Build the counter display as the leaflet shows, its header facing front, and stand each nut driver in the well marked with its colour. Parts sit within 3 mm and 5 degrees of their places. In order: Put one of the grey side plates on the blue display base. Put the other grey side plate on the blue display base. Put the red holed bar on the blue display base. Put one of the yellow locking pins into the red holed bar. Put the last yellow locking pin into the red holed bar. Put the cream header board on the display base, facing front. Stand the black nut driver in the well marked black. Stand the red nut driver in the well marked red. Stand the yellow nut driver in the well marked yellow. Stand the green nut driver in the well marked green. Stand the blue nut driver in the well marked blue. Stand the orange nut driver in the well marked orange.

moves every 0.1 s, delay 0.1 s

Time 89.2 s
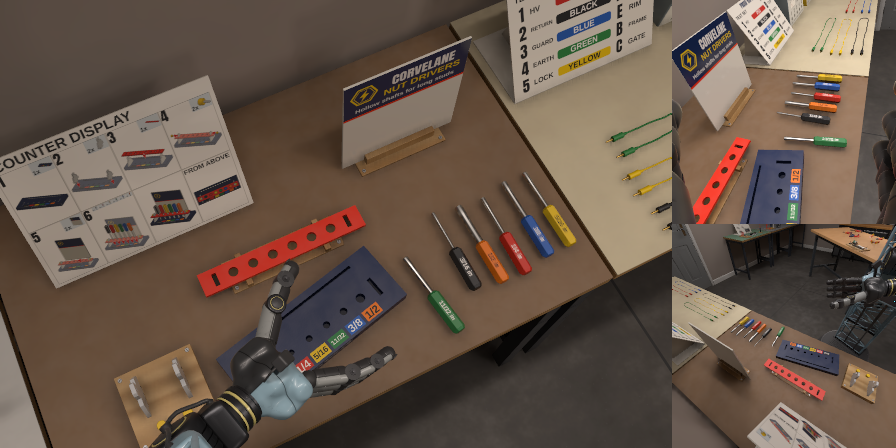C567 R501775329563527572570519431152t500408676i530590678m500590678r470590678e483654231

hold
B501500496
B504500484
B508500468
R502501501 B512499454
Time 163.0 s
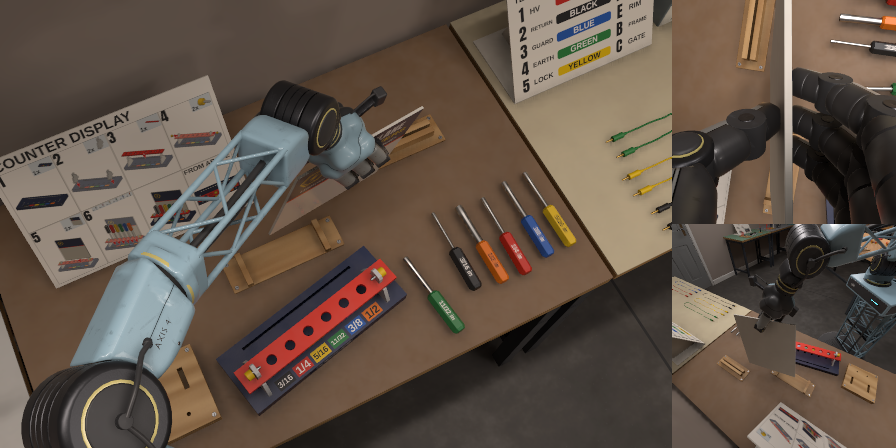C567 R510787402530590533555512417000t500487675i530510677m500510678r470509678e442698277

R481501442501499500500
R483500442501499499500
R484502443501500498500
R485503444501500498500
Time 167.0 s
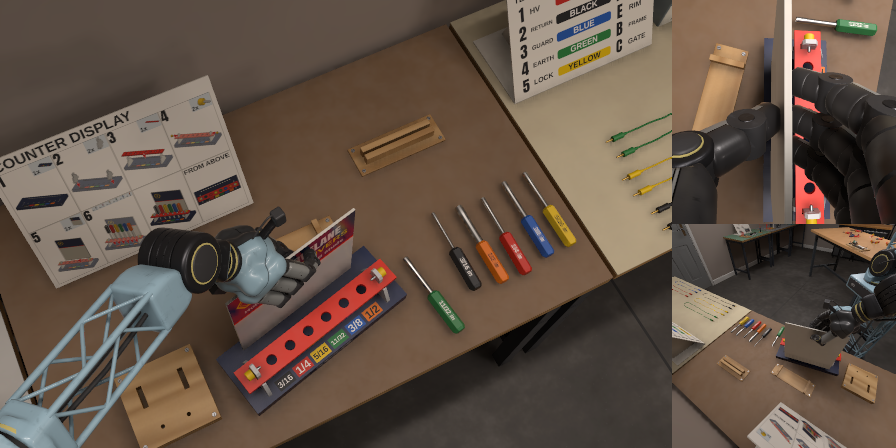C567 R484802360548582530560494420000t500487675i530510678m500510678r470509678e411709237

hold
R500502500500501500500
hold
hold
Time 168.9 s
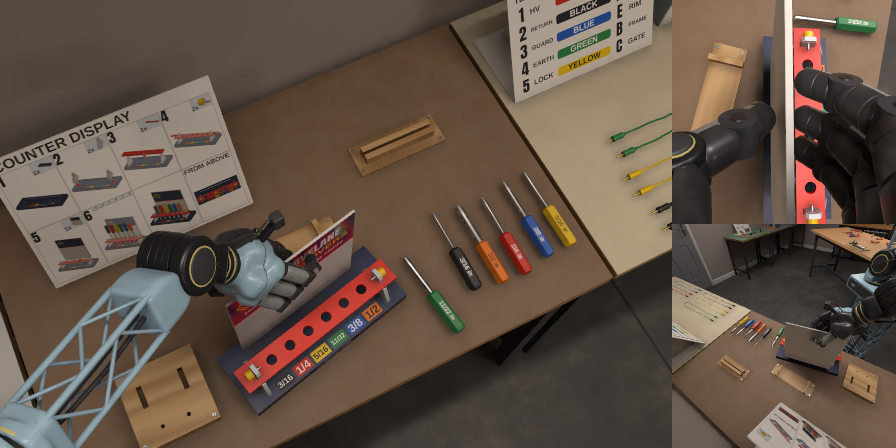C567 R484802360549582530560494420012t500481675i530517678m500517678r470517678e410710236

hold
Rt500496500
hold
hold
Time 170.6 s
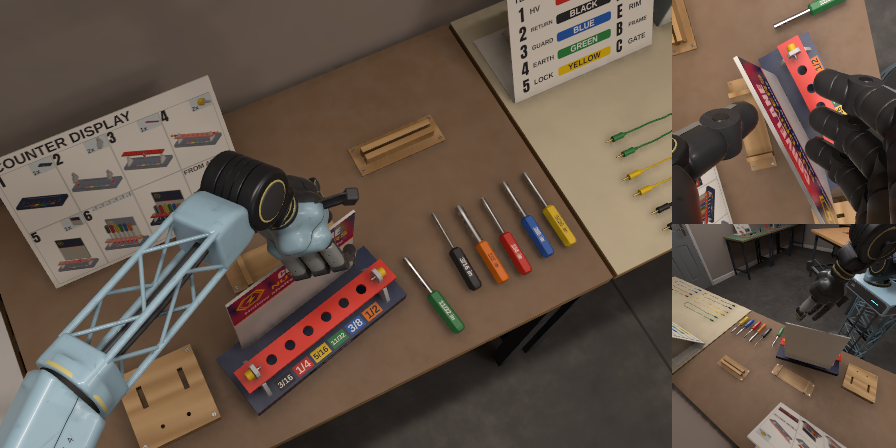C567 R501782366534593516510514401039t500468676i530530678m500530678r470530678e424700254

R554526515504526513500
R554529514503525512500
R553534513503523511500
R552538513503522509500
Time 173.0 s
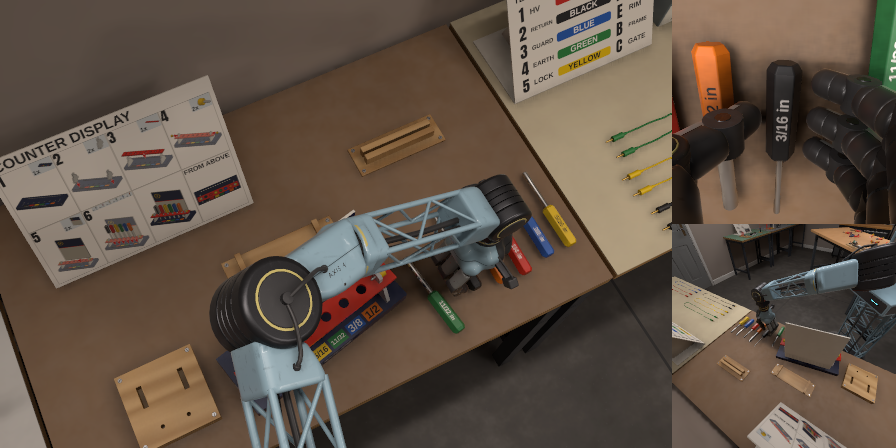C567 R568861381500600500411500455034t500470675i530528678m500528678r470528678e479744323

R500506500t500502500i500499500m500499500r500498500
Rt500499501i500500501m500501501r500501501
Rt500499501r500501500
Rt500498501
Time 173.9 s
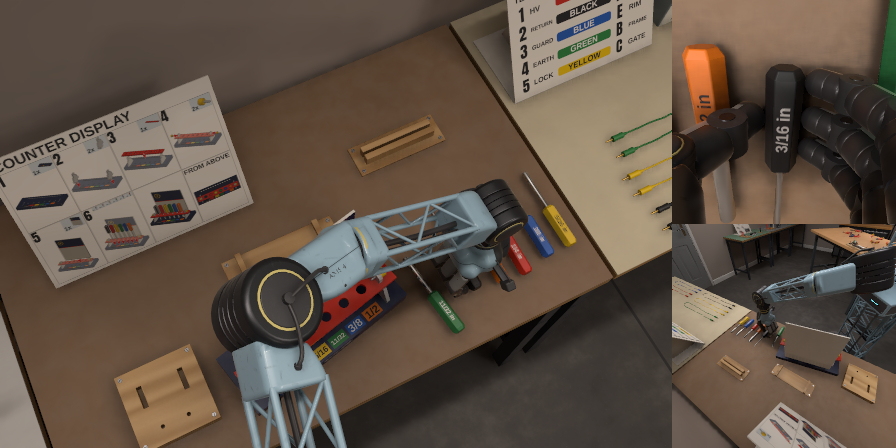C567 R568863381500600500411501455027t500473676i530523678m500523678r470523678e479745324

Rt500499500i500499500m500499500r500499500
Rt500508497i500495498m500496498r500496498
Rt500517494i500492497m500492497r500492497
R500501500t500524490i500488496m500489496r500489496
R500493500
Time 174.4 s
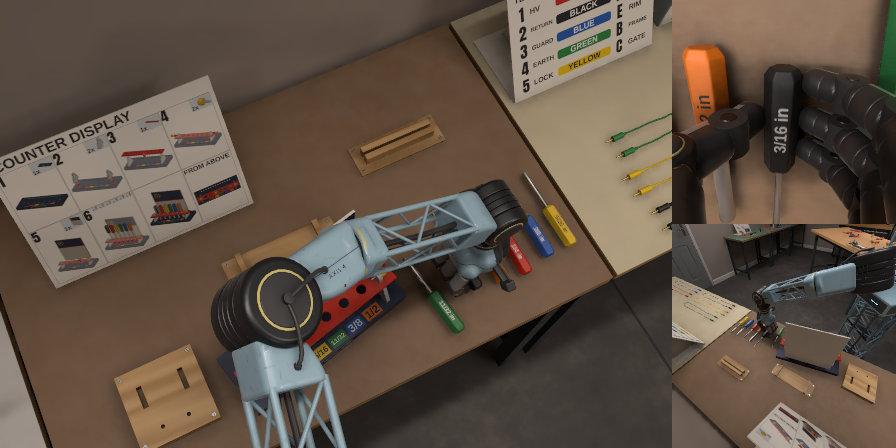C567 R568863381501600500411501455024t500474676i530521678m500521678r470521678e479745324

R500484500500501501500m500489496r500489496
R500477499502504505500
R500477498504508510500e516478499
R500479496507515517500
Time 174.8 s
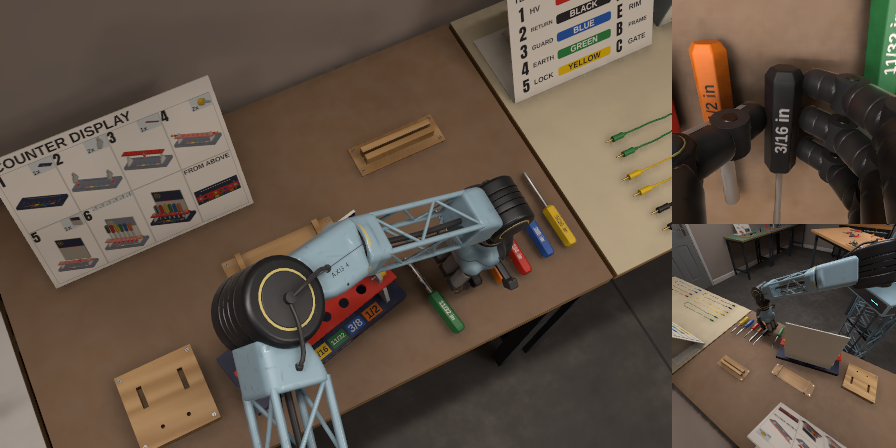C567 R567857381496600502409497458023t500475675i530521678m500521678r470521678e480741323

R498482494509520522500
R494482491510522526500
R489481488510523527500
R484480485509523527500
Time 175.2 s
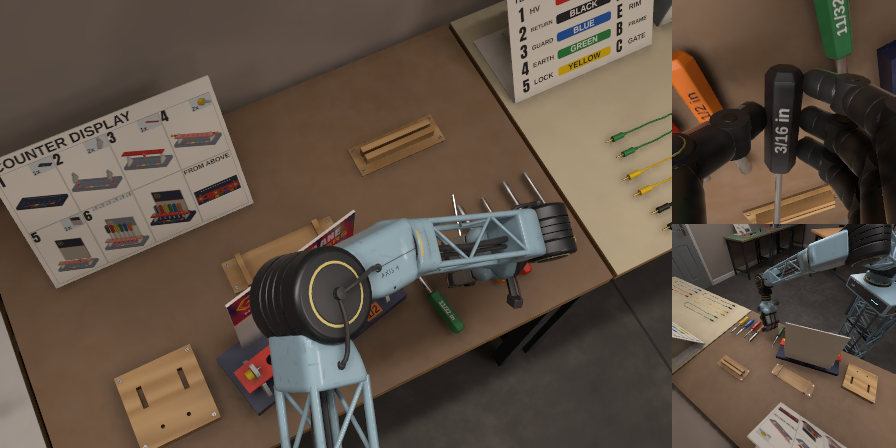C567 R565850378469593519406472483023t500475675i530521678m500521678r470521678e494729323

R479480482508523527500e531471491
R474479479507523528500e526473490
R468478476505522529500
R461476473503522529500
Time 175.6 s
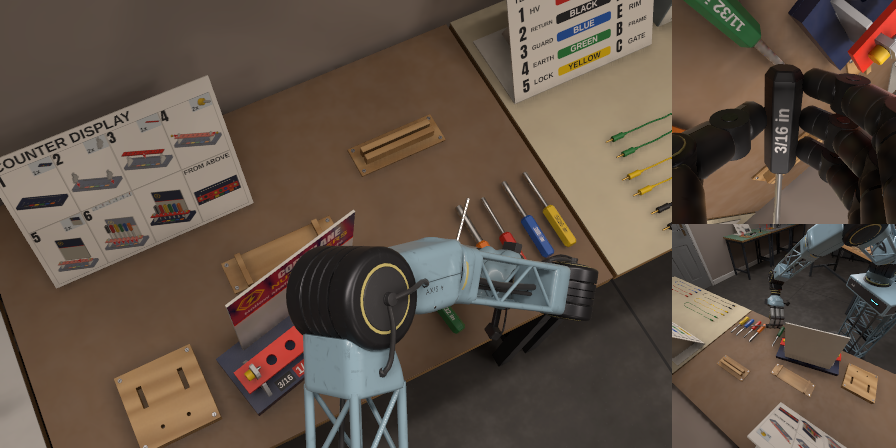C567 R556841371447574542421440507023t500475675i530521678m500521678r470521677e506716319

R456475471500521529500
R451474470496518528500
R449474470492515527500e499473483
R448475471489511526500e494475483
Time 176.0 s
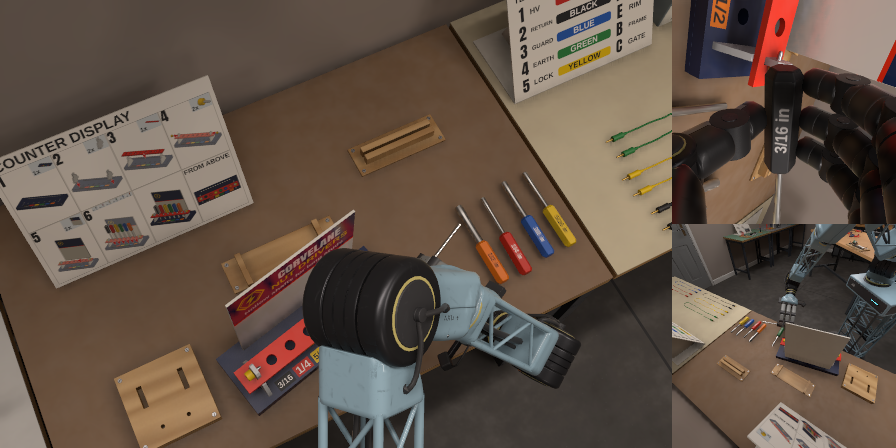C567 R537831360437553558455415528023t500475675i530521678m500521678r470521677e511703312

R446476472486508525500e492475482
R447477473483505524500e492475481
R446477474480502524500e491476481
R447478475477499524500e492480482
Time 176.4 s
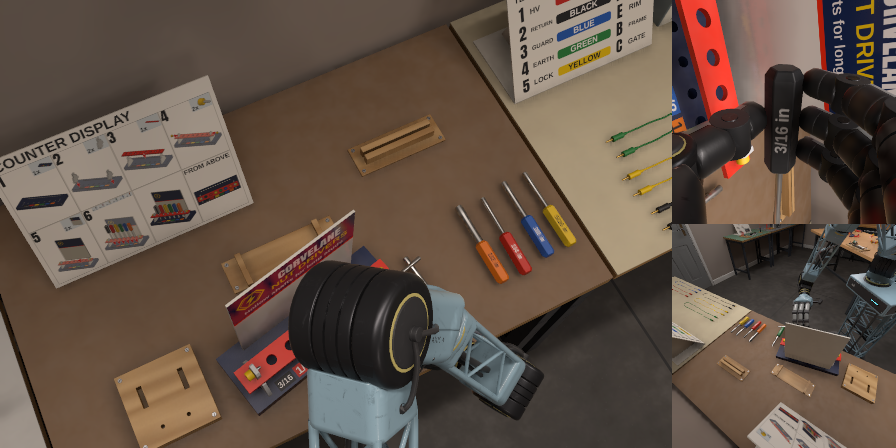C567 R516821348429542556489414550023t500475675i530521678m500521678r470521677e508692304

R448479477474497524500e493484485
R452482479473494524500e495491492
R456485482473492523500e497499499
R461488486473489522500e499507507
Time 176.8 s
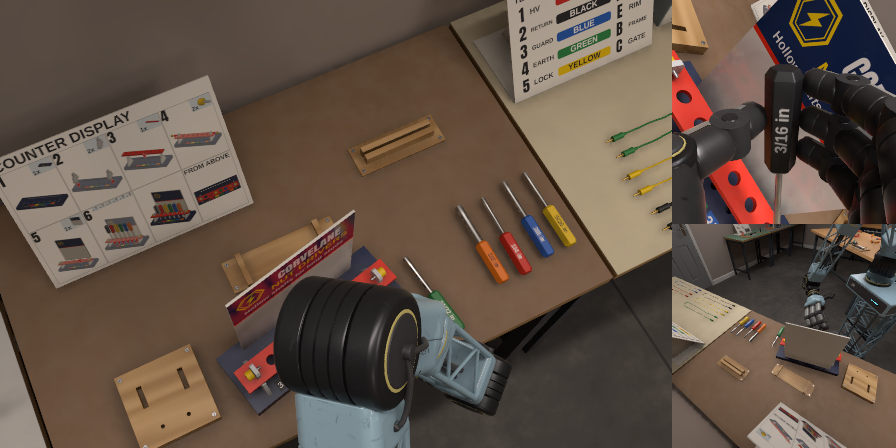C567 R495813338414534539511438578023t500475675i530521678m500521678r470521677e505685298

R465490488473488522500e500514513
R472494491473487521500e506521519
R477498493474487521500e523523521
R485500496477488519500e538523520
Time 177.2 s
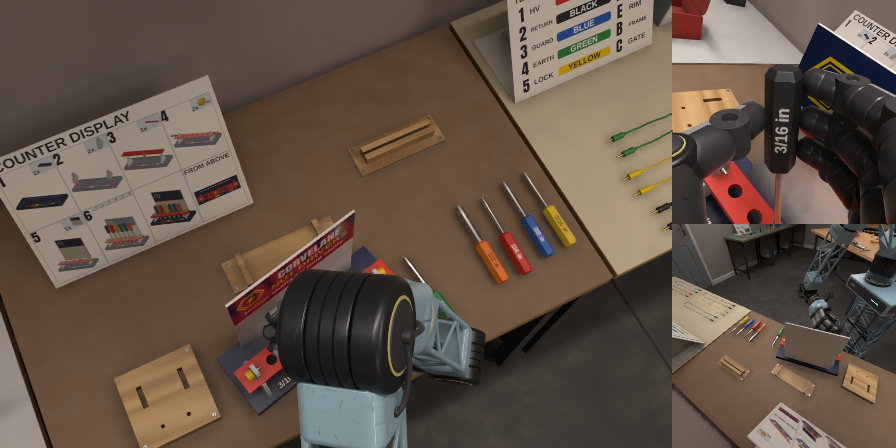C567 R481809333403517515510475596023t500475675i530521678m500521678r470521677e505690302

R492503498481489516500e544523518
R497510499488493510500e539521514
R499514500495497505500e531517510
R500511499e518511506
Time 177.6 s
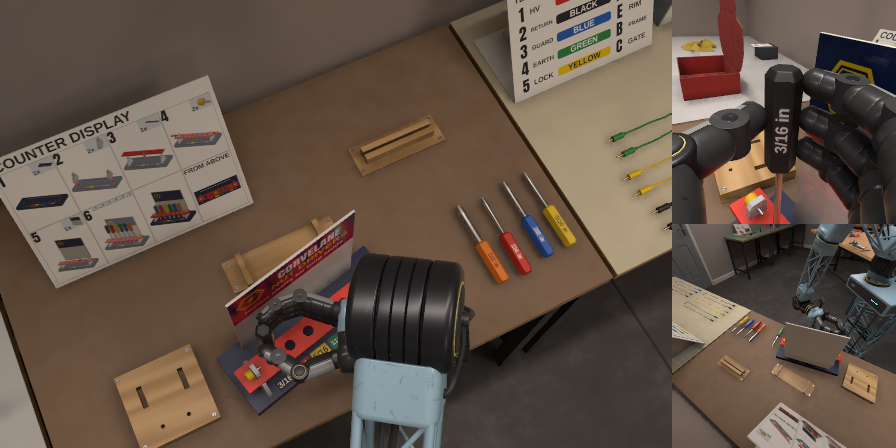C567 R477811332400501500500500600023t500475675i530521678m500521678r470521677e520698309

hold
hold
R501500500500500499500
hold
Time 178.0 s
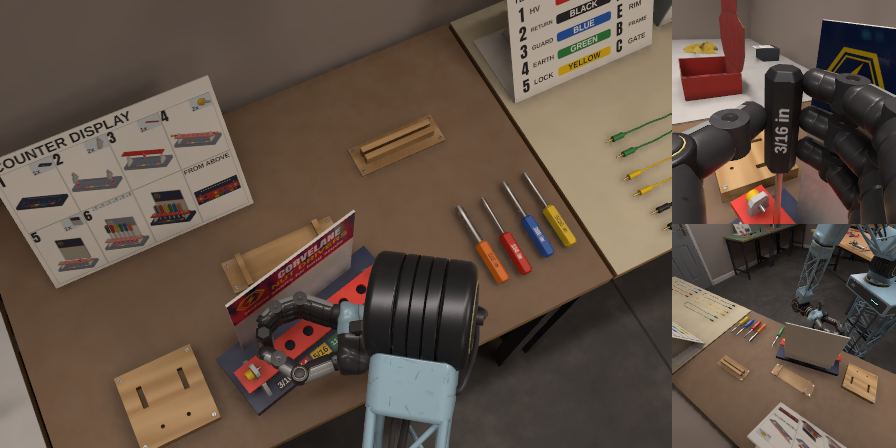C567 R477813332400500500500500600023t500475675i530521678m500521678r470521677e524701311

R501503501
R500508501499500500500
R501519501
R501528501
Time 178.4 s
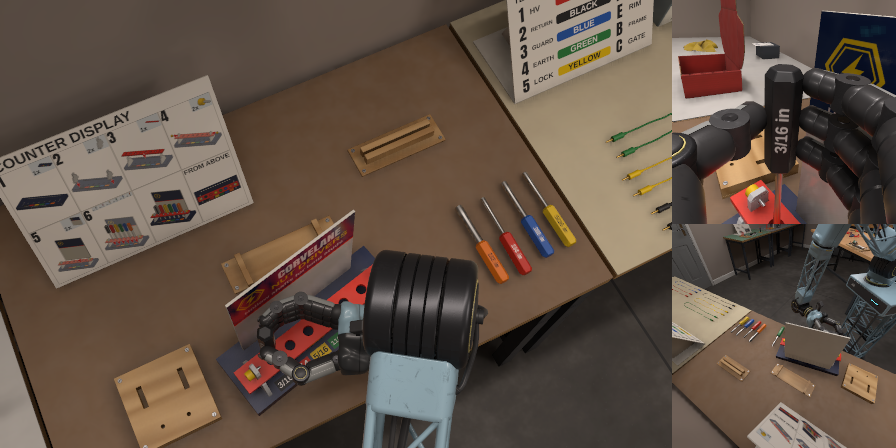C567 R478815332400500500500501600023t500475675i530521678m500521678r470521677e524702311

R500532500
R500529500
R500517499
R500506500
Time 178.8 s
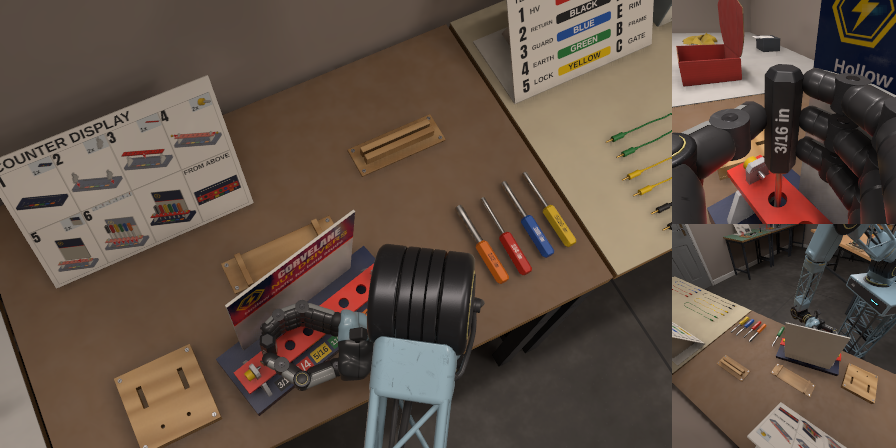C567 R478827332400500500500501600023t500475675i530521678m500521678r470521677e526713318

R500500500
R500500500500500499500
hold
R500500499
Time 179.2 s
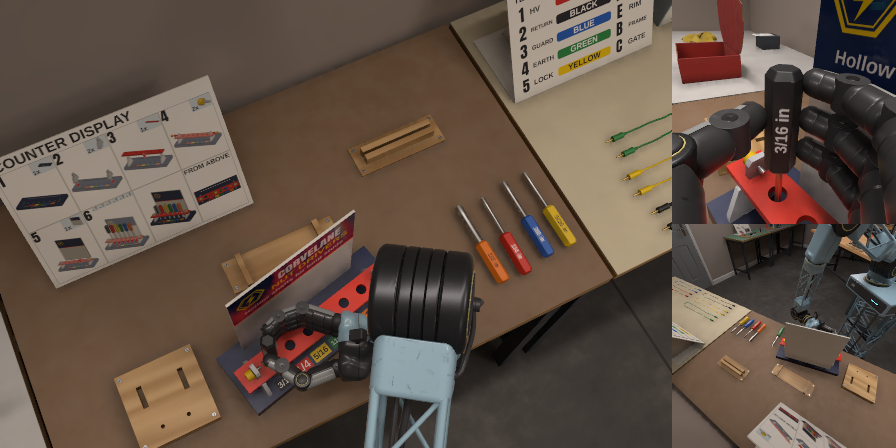C567 R478828333400501500500501600023t500475675i530521678m500521678r470521677e526714318

R500502499
R500506500
R500508500
R500506500
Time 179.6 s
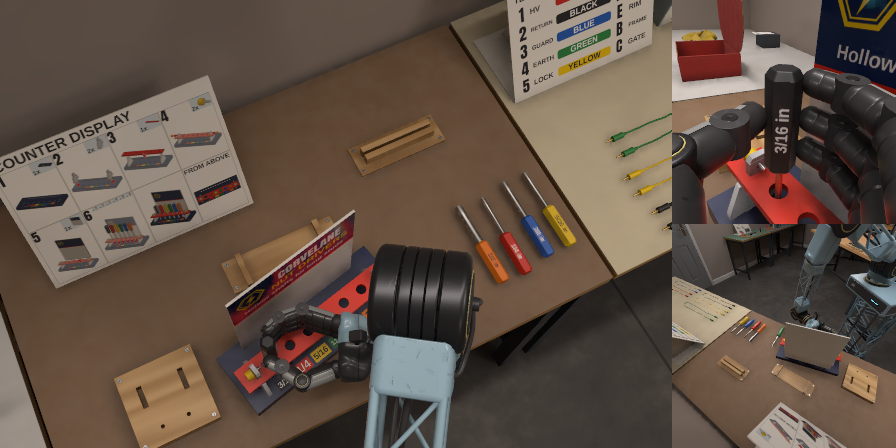C567 R478830332400501500500501600023t500475675i530521678m500521678r470521677e526715319

hold
hold
hold
R500502500501500500500t500517494i500491497m500492498r500492498
R500504500t500513496i500493498m500494499r500494499
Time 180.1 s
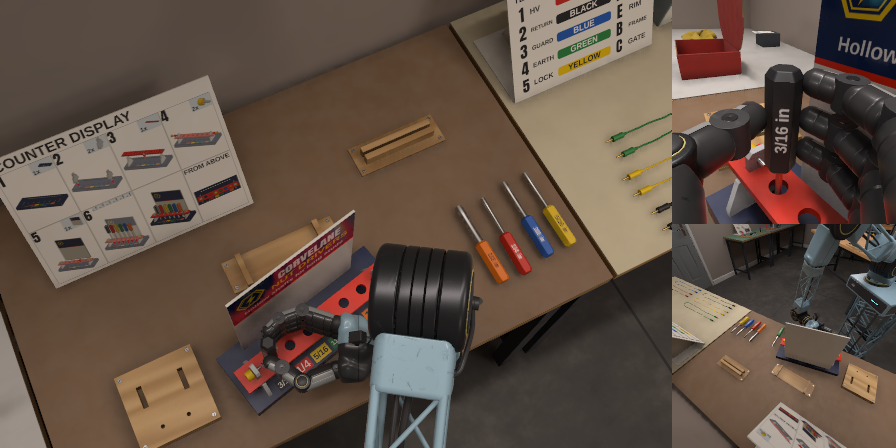C567 R478831332400501500500501600023t500475675i530521678m500521678r470521677e526717319

R500505500502500500500t500510497i500494498m500495499r500495499
R500505500t500508498i500495499m500496499r500496499
R500504500t500507498i500496499m500497499r500497499
R501503501t500506498r500498499
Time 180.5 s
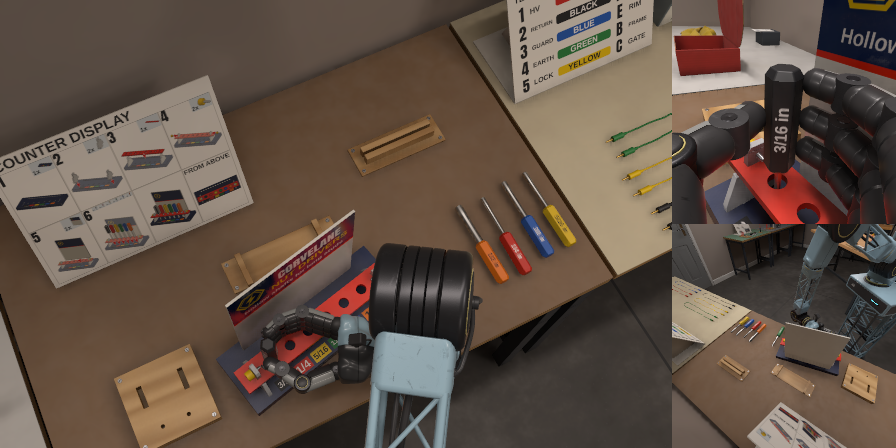C567 R478833332400501500500499600024t500474676i530522678m500522678r470521678e526718320

R501502501m500498499
R501501500t500505499i500497499r500499500
hold
hold
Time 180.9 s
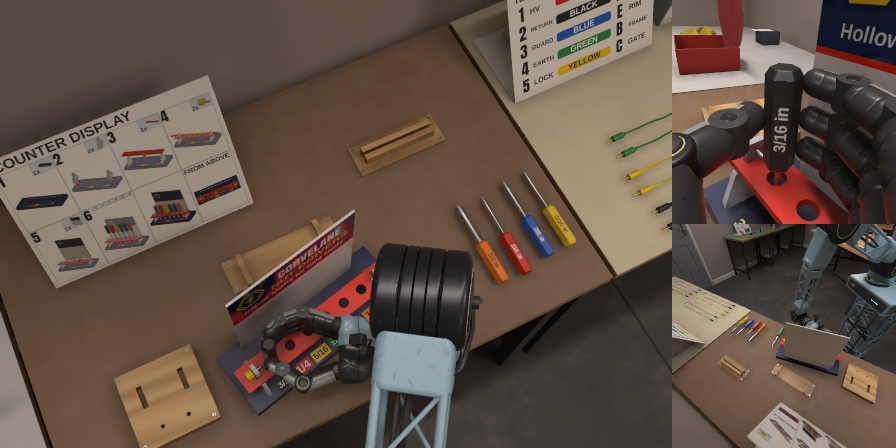C567 R478833332400501500500499600025t500474676i530522678m500522678r470522678e527719320

Rt500503500i500498500m500499500r500499500
Rt500500499i500499500m500499500r500500499
Rt500499500i500501500m500501500
Rr500501500
Rt500499500i500501500m500502500
Rt500499500i500502500m500502500r500502501
Rt500496500i500504500m500504500r500504500
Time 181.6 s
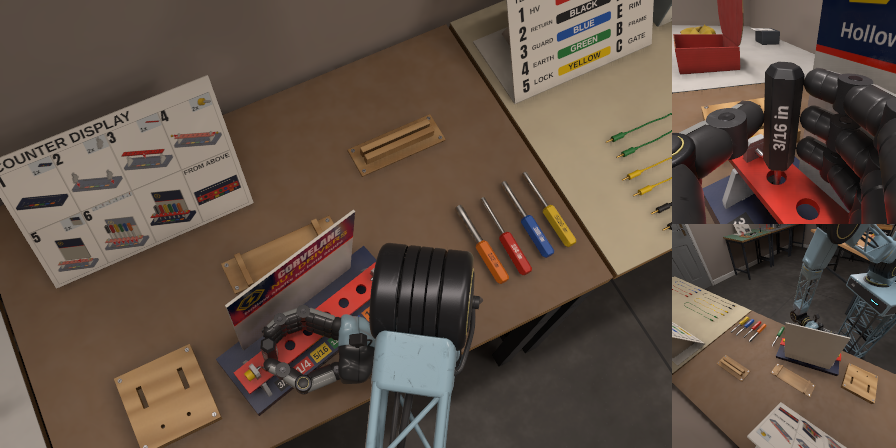C567 R478834333400501500500499600028t500472676i530523678m500523678r470523678e527720320

hold
Rt500498500i500503500m500503500r500504500
Rt500500499m500502500
hold
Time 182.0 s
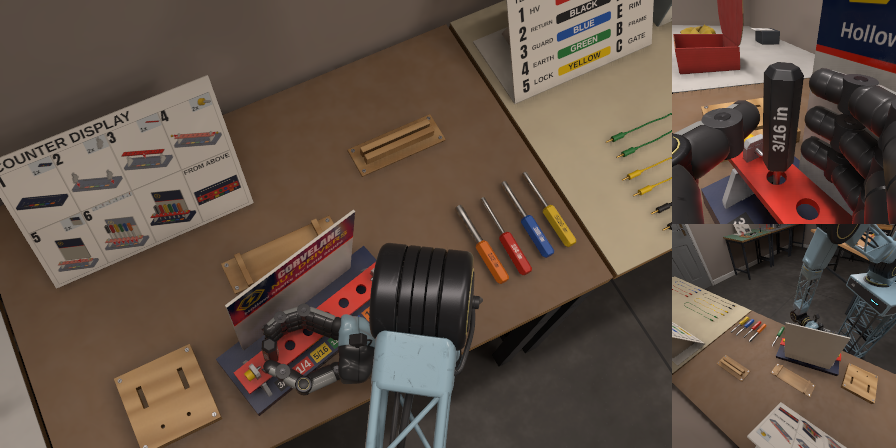C567 R478834333400501500500498600035t500469676i530527679m500527678r470527678e527720320

Rt500501500
hold
hold
hold
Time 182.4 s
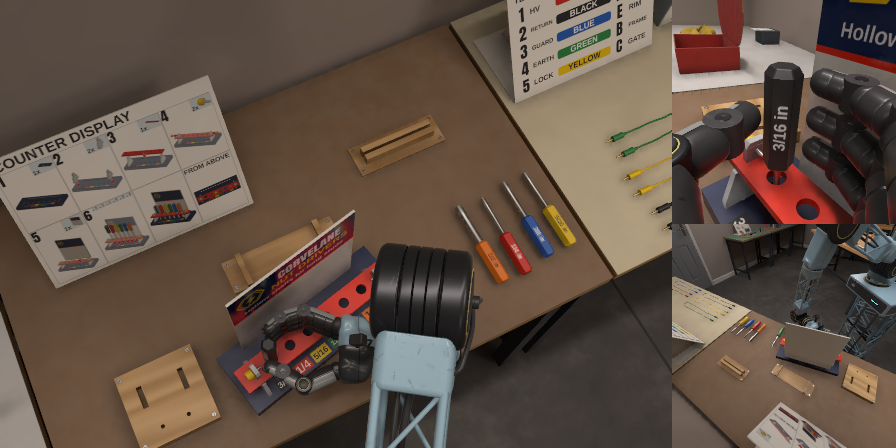C567 R478834333400501500500498600035t500470676i530528679m500528678r470528678e527719320

hold
hold
hold
hold
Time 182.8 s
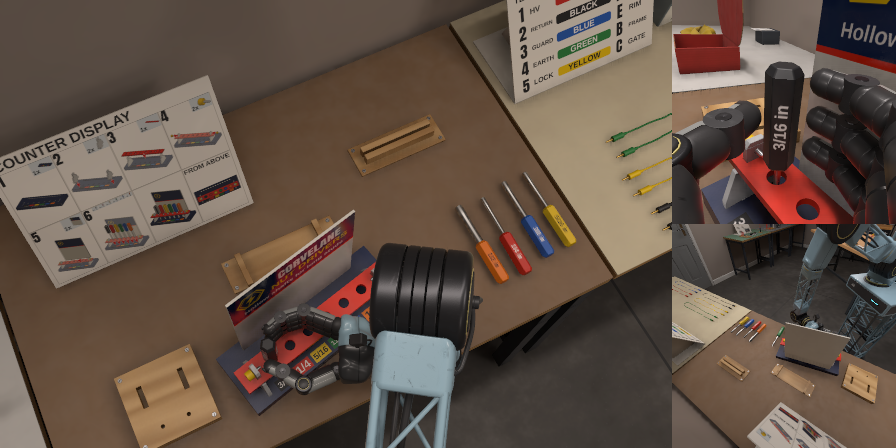C567 R478834333400501500500498600035t500470676i530528679m500528678r470528678e527719320

R505500500t500498500i500502500m500502500r500502500
R511500500
R516500500r500502500e517501498
R516500499e526500496
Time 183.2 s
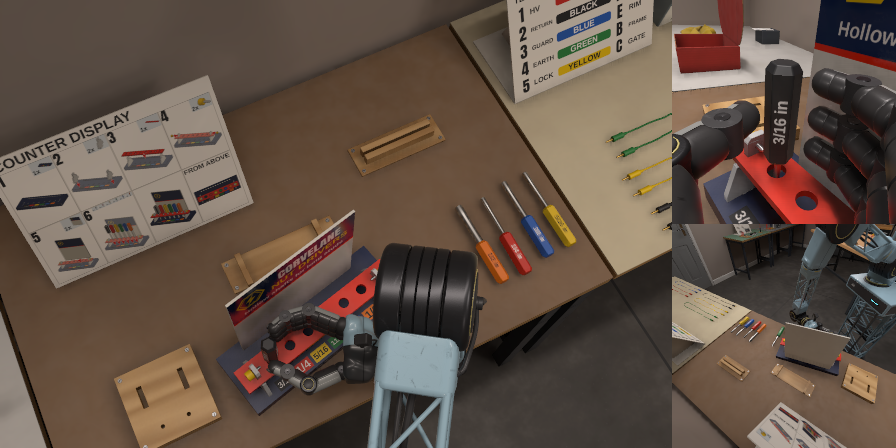C567 R481834333400501500500498600038t500469676i530529679m500529678r470529678e528720320

R511500500e521500496
hold
hold
hold
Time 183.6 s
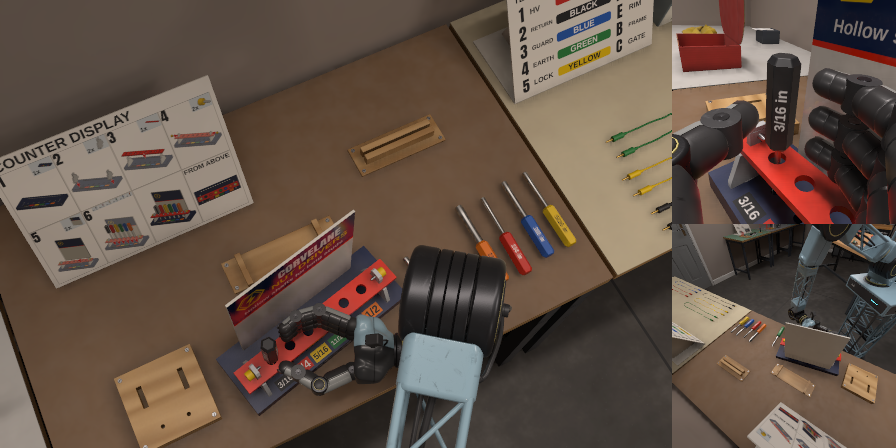C567 R484834333400501500500499600039t500468676i530530679m500530678r470530678e535720319

R511499499502500499500
R521499500505500496500
R534499502512501491500
R541499505518501485500
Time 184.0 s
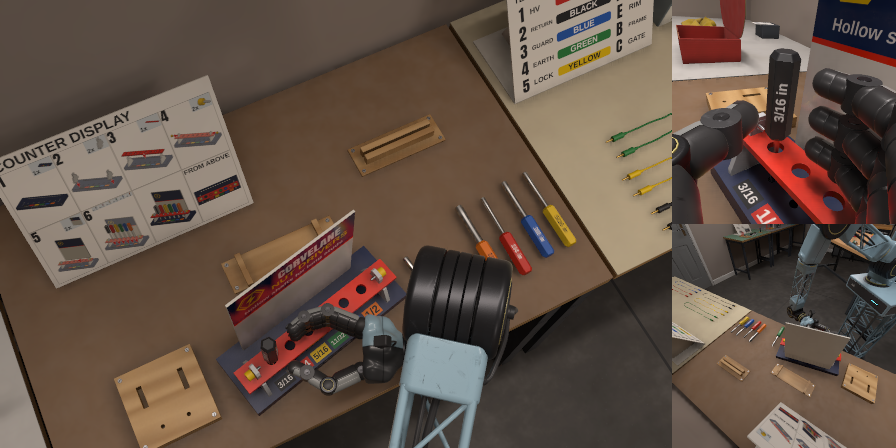C567 R490833333400504500500494600039t500468676i530530679m500530678r470530678e537718318

R547500509523500481500
R550501514526499478500
R552502519527498477500
R552502522527496477500
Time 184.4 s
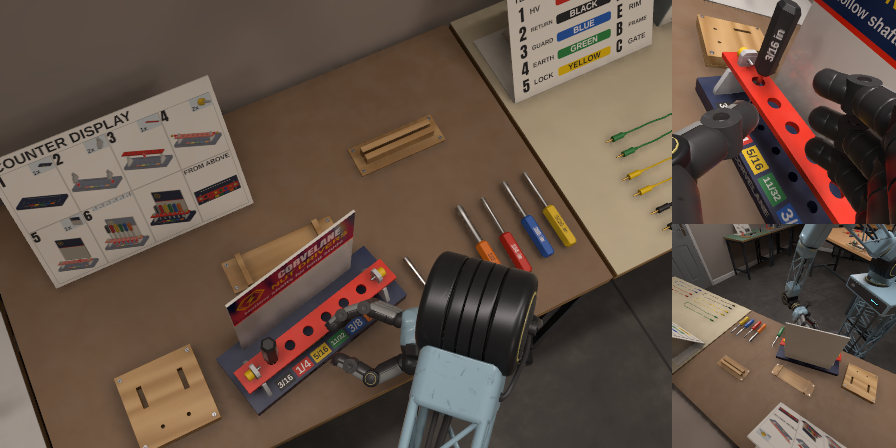C567 R510834338405529506494461592039t500468676i530530679m500530678r470530678e540707312

R552502526526494477500
R552503529526493477500
R552504531524491477500
R551505531523489477500
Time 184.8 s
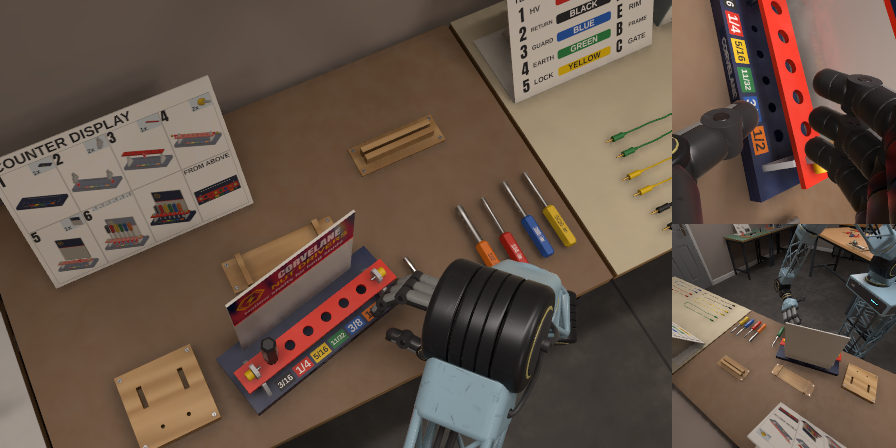C567 R531836349417554514470435570039t500468676i530530679m500530678r470530678e541699306

R551505534521487477500
R551505534519485477500
R551505535517483477500
R550506535515482477500
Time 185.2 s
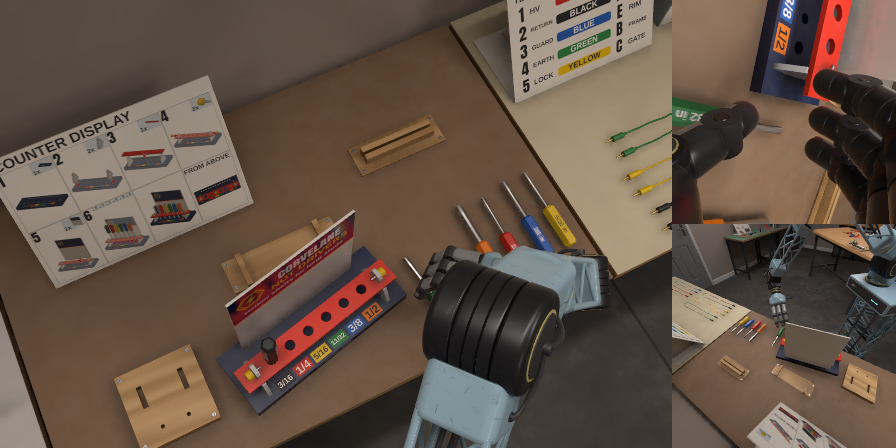C567 R553839363433572517438433540039t500468676i530530679m500530678r470530678e542698306

R550506535512480476500
R549507534510478476500
R547507533508476475500
R545508531505476475500
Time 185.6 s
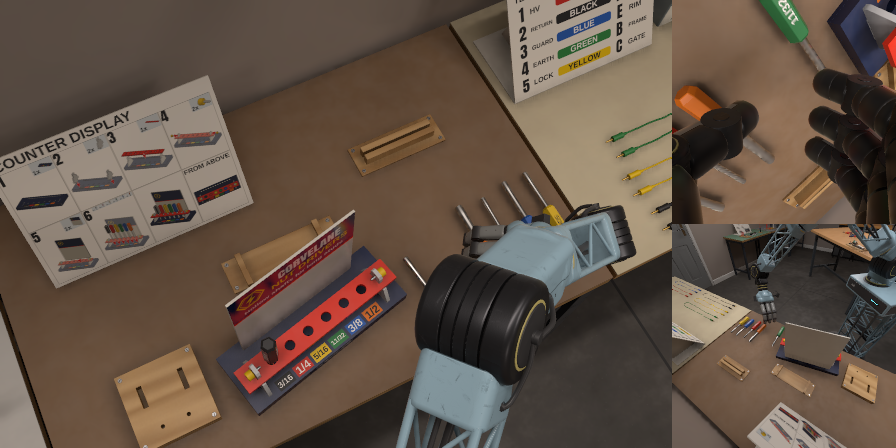C567 R574841377454588514412453507039t500468676i530530679m500530678r470530678e540703309

R539508528502475475500
R533509524500475475500
R524509518498477477500
R515510512497481480500
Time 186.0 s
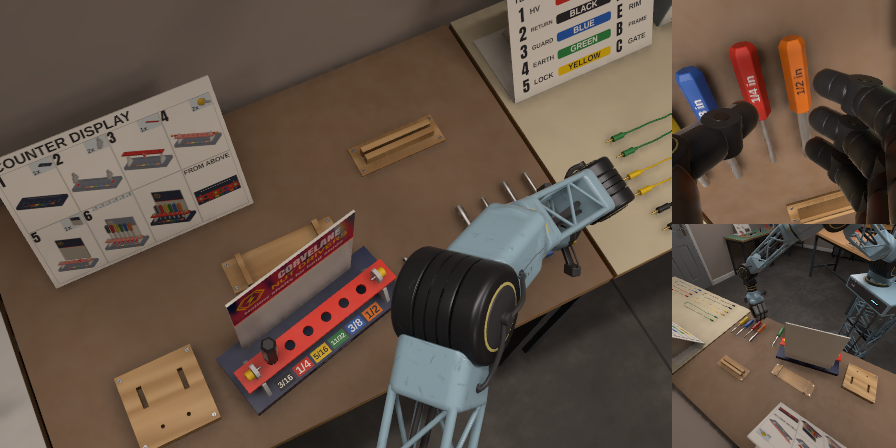C567 R591844387482598505405484472039t500468676i530530679m500530678r470530678e535712315

R506513507497487485500
R501514503498492491500
R499510500499496495500
R500504500
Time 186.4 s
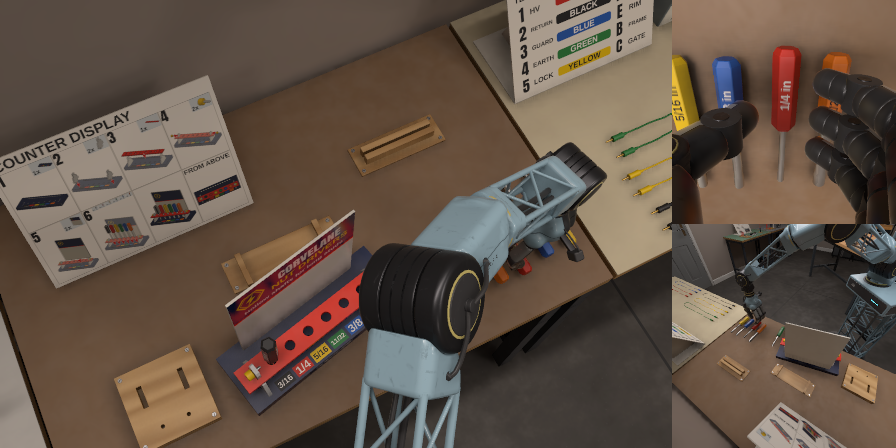C567 R594849390499600500410499456039t500468676i530530679m500530678r470530678e527718320

hold
hold
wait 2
R499501499
hold
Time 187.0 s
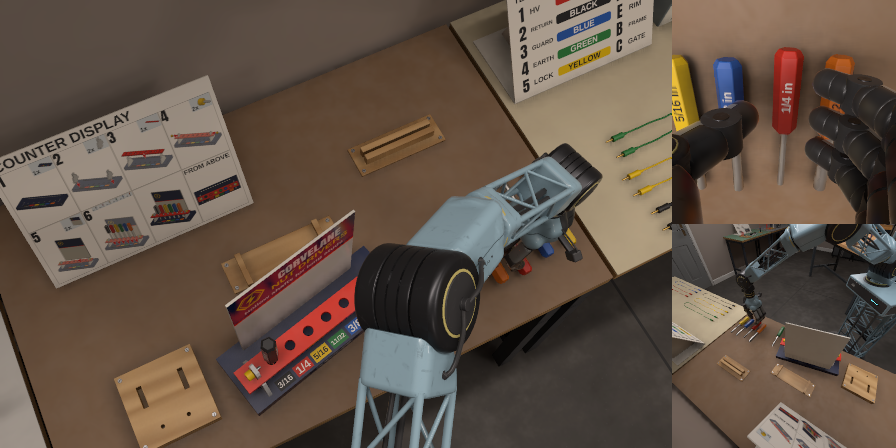C567 R594849390500600500410500456039t500468676i530530679m500530678r470530678e525718320

hold
hold
R499513499t500504500i500496500m500496500r500496500
R499526499500500501500t500504499i500497499m500498499r500498499
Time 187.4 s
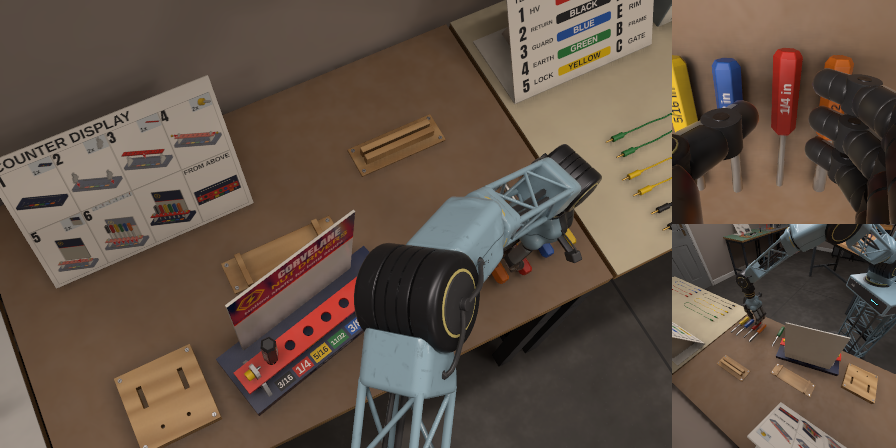C567 R594850390500600500410501456039t500468676i530530679m500530678r470530678e525718320

R499532499t500511497i500493498m500494499r500494499
R500527500t500502500i500498500m500498500r500498500
R499520499t500505499i500497500m500497500r500497500
R500513500t500497502i500501501m500500501r500500501
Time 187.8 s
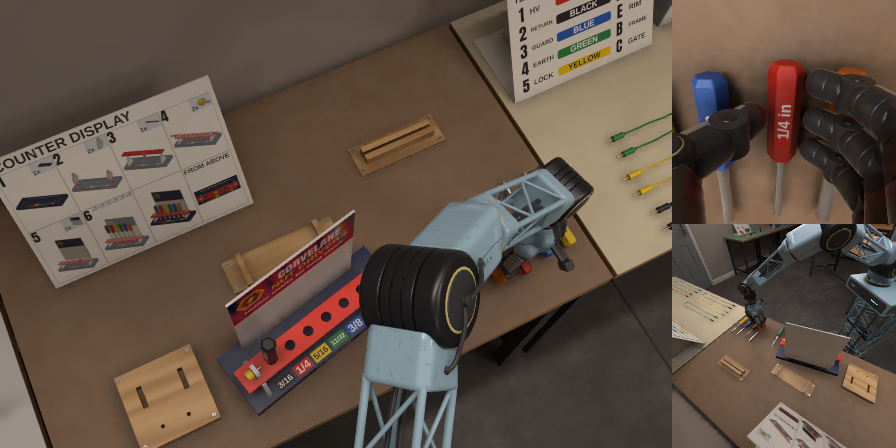C567 R593862389500600500410499456028t500474675i530525678m500525678r470525678e527725323

R500506500t500498501i500501500
Rm500501500r500502501
Rt500498500r500502500
hold
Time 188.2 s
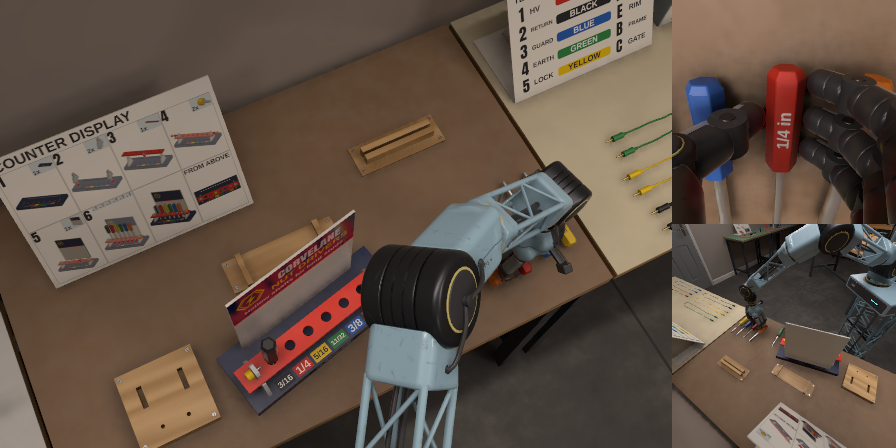C567 R594864389500600500410500456029t500473676i530525678m500525678r470525678e527726323

R500502500
hold
Rt500500501i500499500m500499500r500499500
Rt500504500i500495500m500495500r500495500
hold
Rt500499500i500495500m500495500r500495500
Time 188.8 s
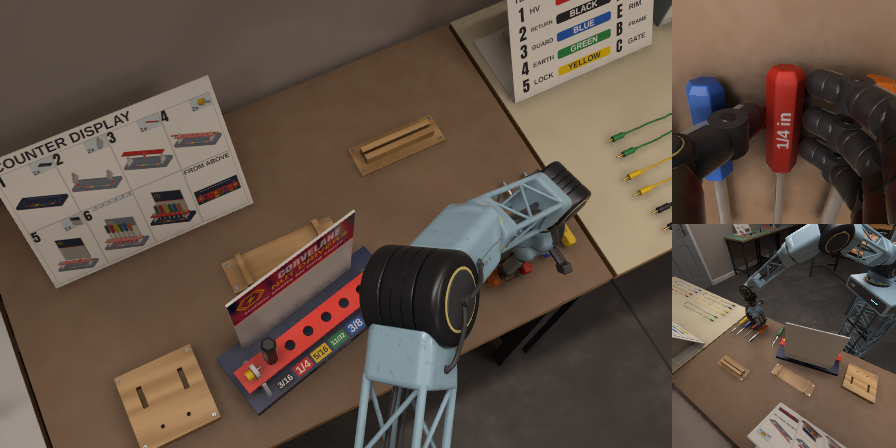C567 R594864390500600500410500456027t500474676i530523678m500523678r470524678e527727323

Rt500504499i500499499m500499499r500499499
Rt500513496i500495498m500495498r500495498
Rt500522492i500491497m500491497r500491497
Rt500523491i500489497m500490497r500490497
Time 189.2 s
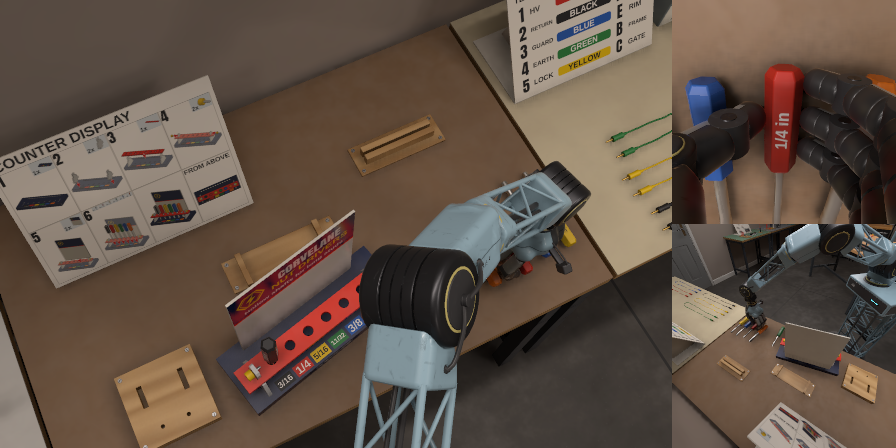C567 R594864390500600500410500456024t500475675i530522678m500522678r470522678e527727323

R499500499t500522491i500488496m500489496r500489496
R499493499
R499483500500501501500r500488496
R500471500501504505500
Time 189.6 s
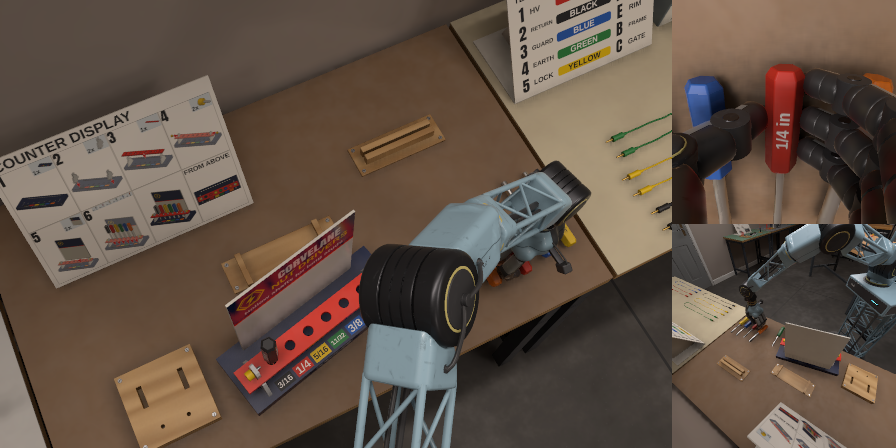C567 R593862389500600500410500456023t500476675i530522678m500522677r470522678e527726323

R498464498501508510500e516476488
R490460492501514517500e524471484
R478458487500519523500e526468480
R467461481499521525500
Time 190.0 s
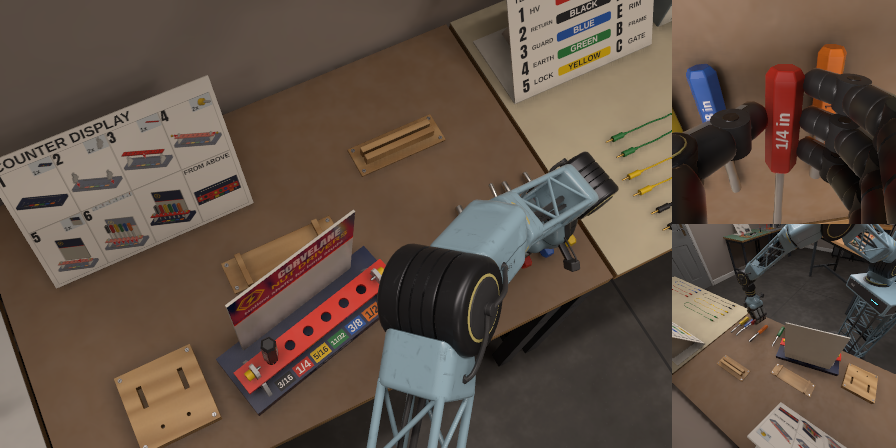C567 R590848387483599503406485470023t500476675i530522678m500522677r470522678e531717319

R459465477497521525500
R452470475495519523500
R450474474493517521500
R448478474491516520500
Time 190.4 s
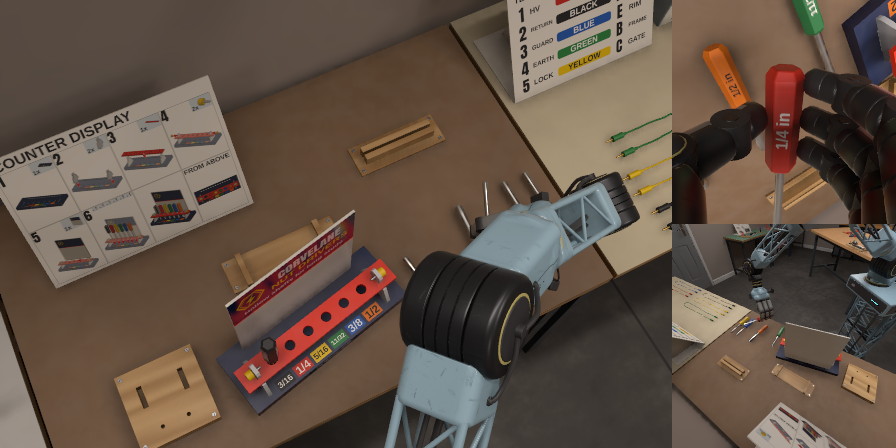C567 R572834378455589508411455498023t500476675i530522678m500522677r470522678e537704311

R447480475489515519500
R446480475488514518500
R445481475487513517500
R445483474486512517500
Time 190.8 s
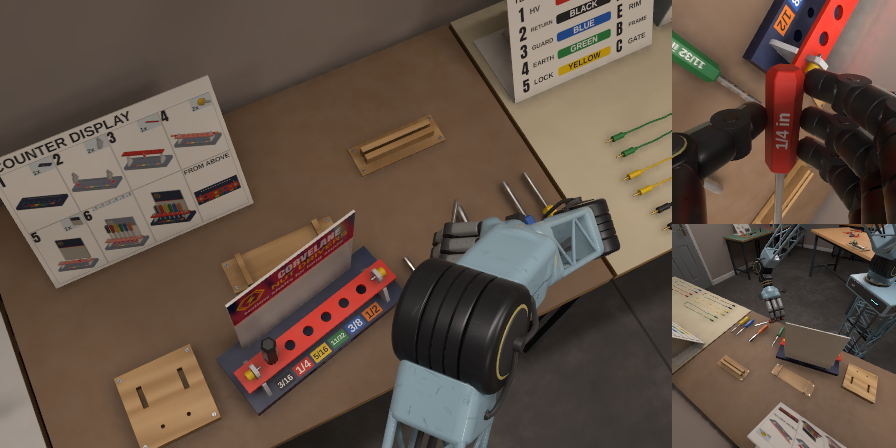C567 R550826368436576507427436524023t500476675i530522678m500522677r470522678e533695305

R445484475485512517500
R445484476483512517500
R445484475481511517500
R445485475479510517500
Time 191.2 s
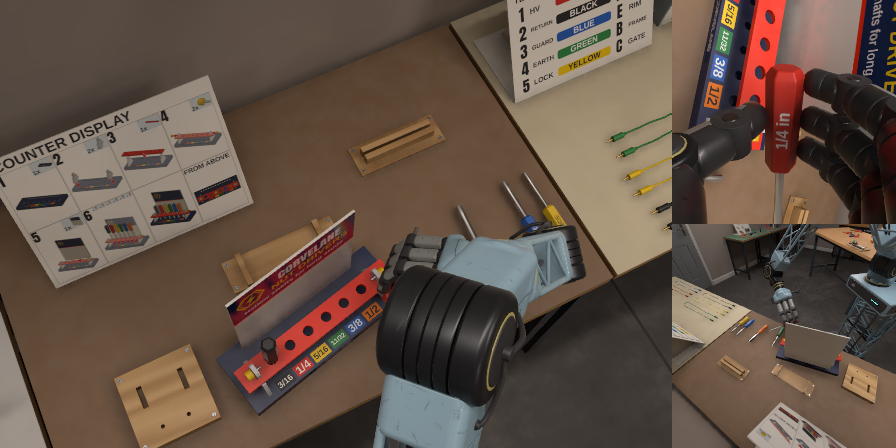C567 R528819357422562505448431550023t500476675i530522678m500522677r470522678e529689301

R444485476477510518500
R445486477475510519500
R447487477473510519500
R451490479472508520500
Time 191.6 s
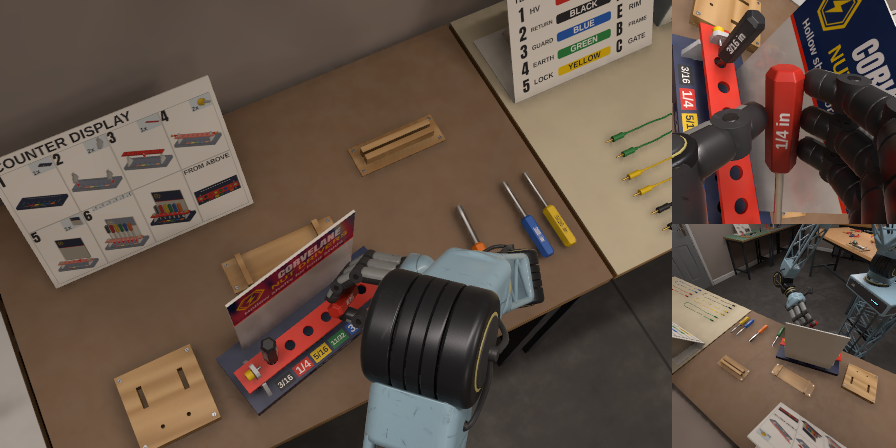C567 R505813347409542501474442577023t500476675i530522678m500522677r470522678e525687299

R456492482471507520500
R465496486471506520500
R473499489471505519500
R483503492474504517500e514526518
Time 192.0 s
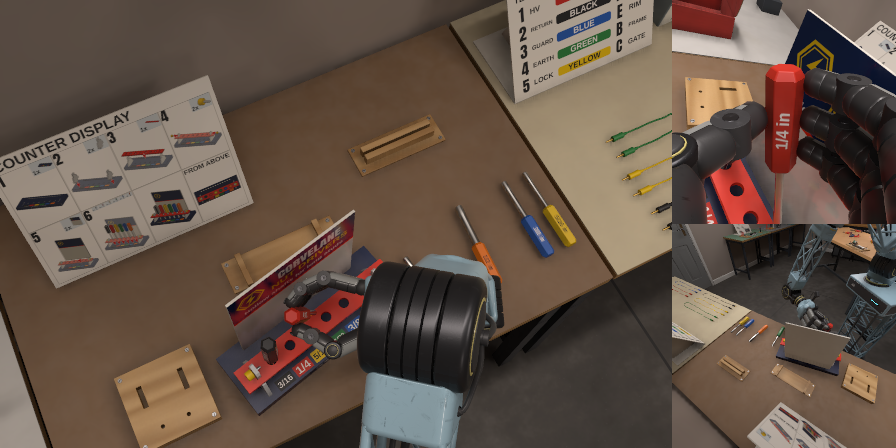C567 R489809340402517499494474596023t500476675i530522678m500522677r470522678e523691303

R491505495479503514500e526524514
R497510498487502509500e524521511
R500514499
R499511500499500501500
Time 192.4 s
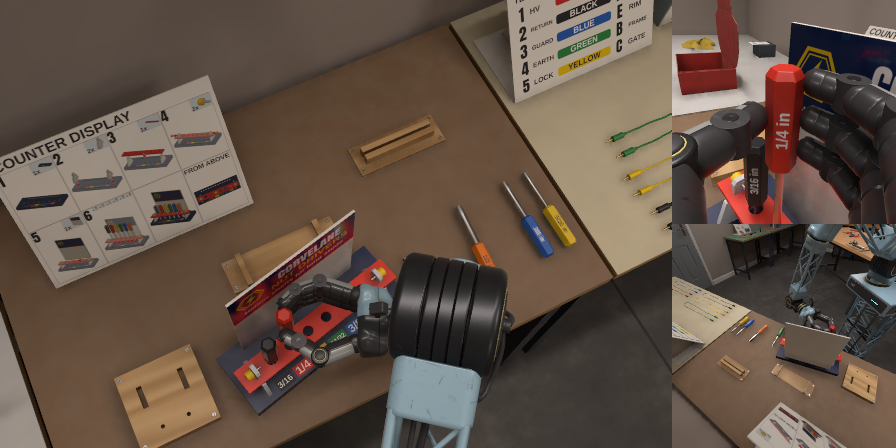C567 R485812339400501500500500600023t500476675i530522678m500522677r470522678e531700309

hold
hold
R500500500500500500500
hold
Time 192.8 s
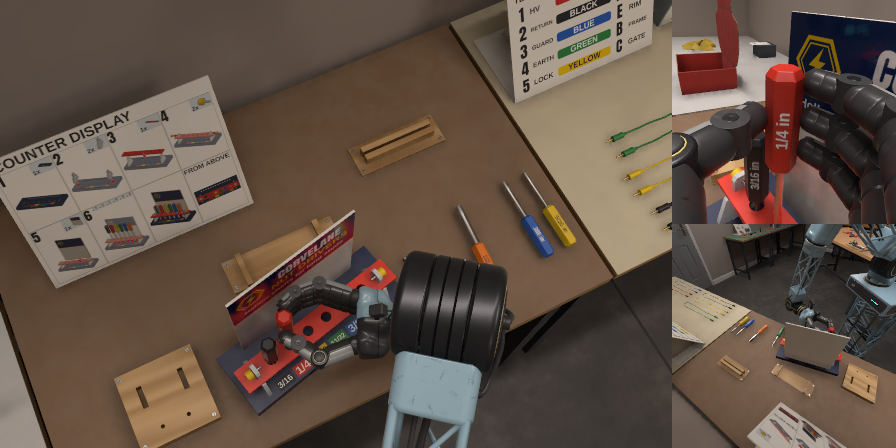C567 R485814339400500500500500600023t500476675i530522678m500522677r470522678e532703311

hold
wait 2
R502501501
R504505501499500500500
R504516501
